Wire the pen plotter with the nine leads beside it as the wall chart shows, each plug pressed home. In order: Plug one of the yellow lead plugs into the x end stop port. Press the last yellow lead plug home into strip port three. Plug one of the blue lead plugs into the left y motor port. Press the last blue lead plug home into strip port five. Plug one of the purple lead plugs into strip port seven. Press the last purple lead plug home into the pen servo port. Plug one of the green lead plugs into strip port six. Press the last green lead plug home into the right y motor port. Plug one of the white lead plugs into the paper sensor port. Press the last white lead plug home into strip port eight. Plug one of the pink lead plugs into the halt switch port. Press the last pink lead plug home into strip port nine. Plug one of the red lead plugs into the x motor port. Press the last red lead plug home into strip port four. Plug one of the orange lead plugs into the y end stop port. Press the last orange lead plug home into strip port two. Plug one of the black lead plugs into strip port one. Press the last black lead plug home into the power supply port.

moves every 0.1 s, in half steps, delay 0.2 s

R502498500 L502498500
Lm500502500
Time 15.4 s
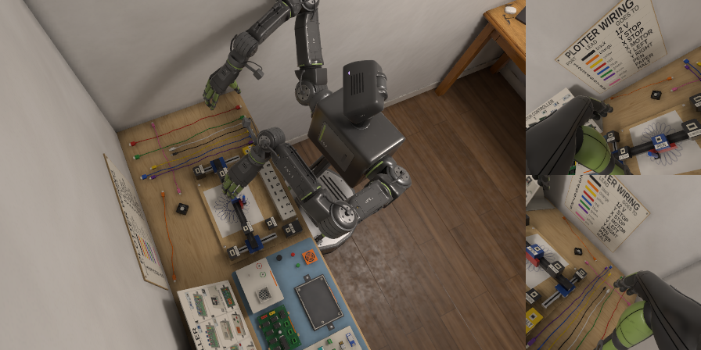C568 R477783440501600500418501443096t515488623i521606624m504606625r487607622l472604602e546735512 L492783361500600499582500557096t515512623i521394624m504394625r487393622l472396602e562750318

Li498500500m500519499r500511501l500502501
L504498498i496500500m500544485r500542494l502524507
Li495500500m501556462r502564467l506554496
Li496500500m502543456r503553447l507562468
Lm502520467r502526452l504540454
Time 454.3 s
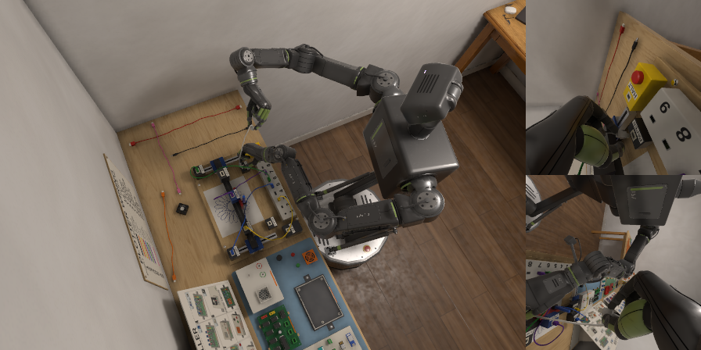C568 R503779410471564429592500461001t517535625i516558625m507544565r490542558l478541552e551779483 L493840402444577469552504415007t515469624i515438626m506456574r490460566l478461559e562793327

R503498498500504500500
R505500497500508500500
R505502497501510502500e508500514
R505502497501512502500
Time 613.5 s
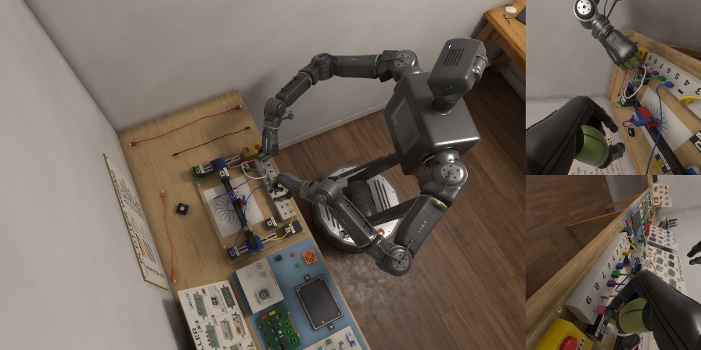C568 R511839407445581480541505409000t515542625i516553626m506543569r490540561l479540556e574802494 L521801354439575473541500409008t515470625i515436625m506457574r490460566l479461559e612784297

R504502502
R503508505t500507498
R502512508497502499500t500508497i501492497r499501500
R503516510t501509497i502491497m500500499r499501499l500500499
R503520510t502510497i502490496m500500498r500501498l500501498
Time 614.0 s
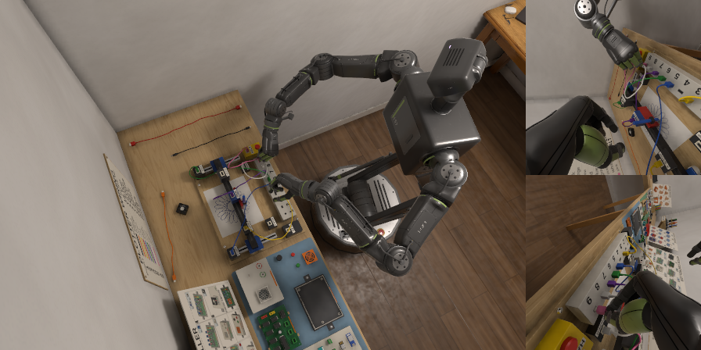C568 R511840407445581480541505409000t515541625i516553626m506544568r490541560l479540554e575802494 L521801354439575473541500409008t515470625i515436625m506457574r490460566l479461559e612784297

R502524508i502488496m500500497r500501498
R501526509m500500497r500501498l500501498
Ri502488496r500501498
Rm500501498
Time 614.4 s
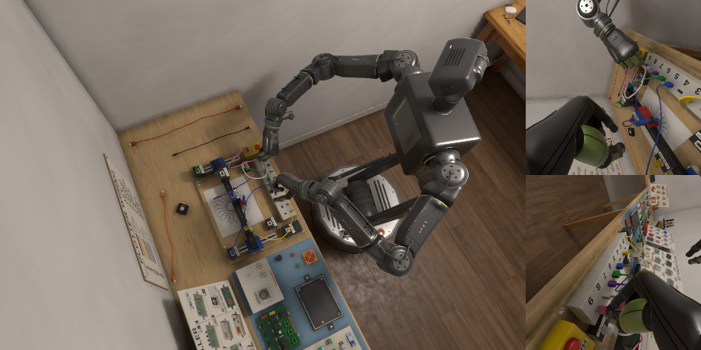C568 R511840407444580478540503409000t513543624i516554626m506544566r490542558l479541553e575803495 L522801354439574473541500409008t515470625i515436625m506457574r490460566l479461559e612784297

R503524510l500500499
hold
R501524509
hold
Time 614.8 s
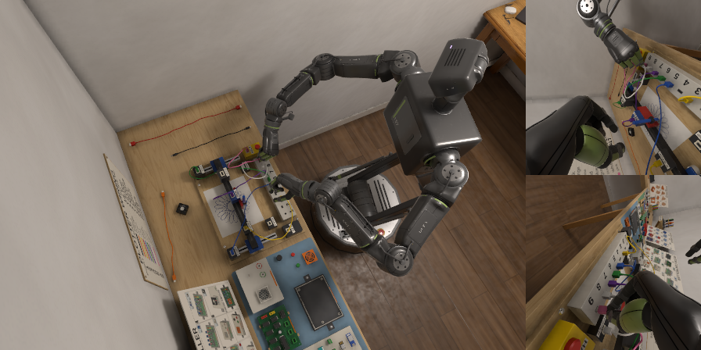C568 R511840407444580478540503409000t512544624i516555626m506545563r490542556l478542551e576803495 L522801354439575473541500409008t515470625i515436625m506457574r490460566l479461559e612784297

R502522511
R504522511
R502522511
hold
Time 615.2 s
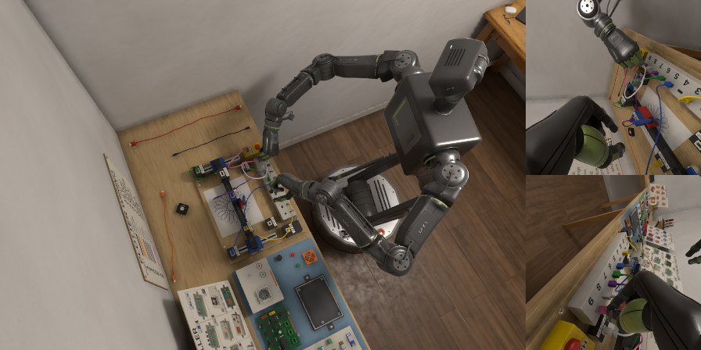C568 R511840407444580478540503409000t512544624i516555626m506545563r490542556l478541551e576803495 L522801354439575473541500409008t515470625i515436625m506457574r490460566l479461559e612784297

hold
hold
R500524512
R500526512
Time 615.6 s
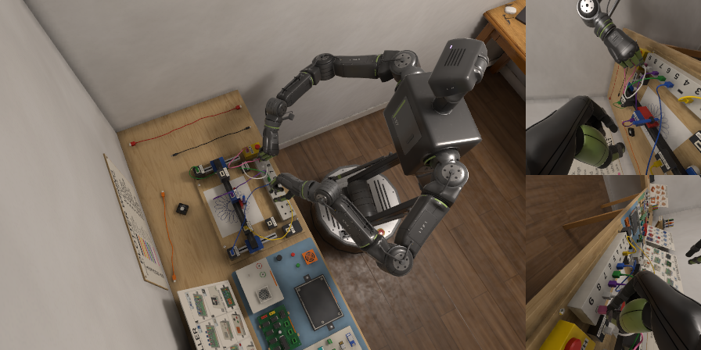C568 R511840408444580478540503409000t512544624i516555626m506545563r490542556l478541551e576803495 L522801354439575473541500409008t515470625i515436625m506457574r490460566l479461559e612784297

R498526513
R496526514
R499526514
R504526514
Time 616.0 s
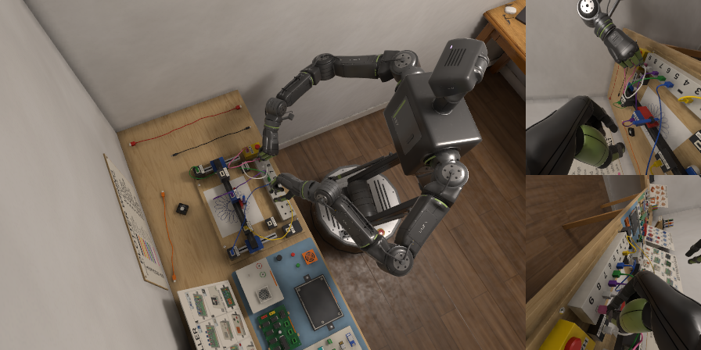C568 R511840408444580478540503409000t512544624i516555626m506545563r490542556l478541551e576803495 L522801354439574473541500409008t515470625i515436625m506457574r490460566l479461559e612784297

R503526512505502497500
R500526512
R502526511
R504526511
